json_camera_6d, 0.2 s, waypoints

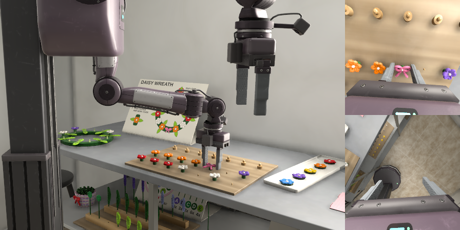R 148 -22 693, -1 98 19, 9 19 -98, 110. L 139 175 1283, -1 98 18, 79 12 -60, 44. Base. Camera 434, 1 -98 -18
{"right": {"position": [0.148, -0.022, 0.693], "rotation": [0.996, -0.003, 0.086, 0.085, 0.186, -0.979], "gripper": 0.110}, "left": {"position": [0.139, 0.175, 1.283], "rotation": [0.611, -0.137, 0.780, 0.792, 0.124, -0.598], "gripper": 0.044}, "base": [0.000, 0.000, 0.000]}

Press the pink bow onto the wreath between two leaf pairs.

{"right": {"position": [0.148, -0.022, 0.693], "rotation": [0.996, -0.004, 0.086, 0.085, 0.185, -0.979], "gripper": 0.110}, "left": {"position": [0.139, 0.176, 1.283], "rotation": [0.610, -0.138, 0.780, 0.792, 0.125, -0.598], "gripper": 0.035}, "base": [0.000, 0.000, 0.000]}
